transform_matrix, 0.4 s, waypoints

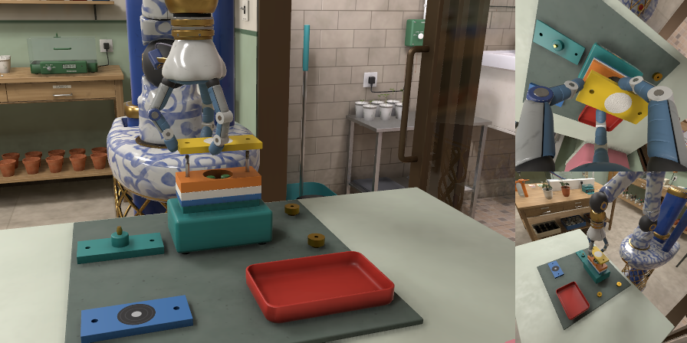R 454 -17 171, 1 1 -100, 1 100 1, 57, tips 0 -36 146, 32 18 146, -32 18 146. Base. Camera 1204 -159 365, -91 29 -30, 30 95 1
matrix: -1.000 0.006 0.005 0.454 0.006 1.000 0.014 -0.017 -0.005 0.014 -1.000 0.171; gripper: 0.057; thumb: 0.000 -0.036 0.146; index: 0.032 0.018 0.146; middle: -0.032 0.018 0.146
base: 0.000 0.000 0.000

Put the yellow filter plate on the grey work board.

matrix: -1.000 0.006 0.003 0.464 0.006 1.000 0.006 -0.031 -0.003 0.006 -1.000 0.187; gripper: 0.043; thumb: 0.000 -0.022 0.142; index: 0.014 0.009 0.140; middle: -0.015 0.008 0.140
